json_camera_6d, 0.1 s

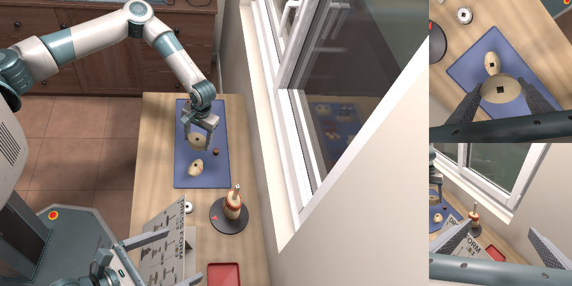R -82 259 777, 72 -12 68, 61 57 -55, 128. L -66 -5 1293, -11 60 79, -87 -45 22, 79. Base. Camera 1189, 8 -57 -81
{"right": {"position": [-0.082, 0.259, 0.777], "rotation": [0.322, -0.815, -0.482, 0.611, 0.568, -0.551], "gripper": 0.128}, "left": {"position": [-0.066, -0.005, 1.293], "rotation": [-0.490, 0.659, -0.571, -0.865, -0.449, 0.225], "gripper": 0.079}, "base": [0.000, 0.000, 0.000]}

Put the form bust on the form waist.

{"right": {"position": [-0.082, 0.259, 0.777], "rotation": [0.321, -0.815, -0.483, 0.611, 0.568, -0.551], "gripper": 0.128}, "left": {"position": [-0.057, 0.002, 1.267], "rotation": [-0.282, 0.739, -0.611, -0.954, -0.281, 0.100], "gripper": 0.069}, "base": [0.000, 0.000, 0.000]}
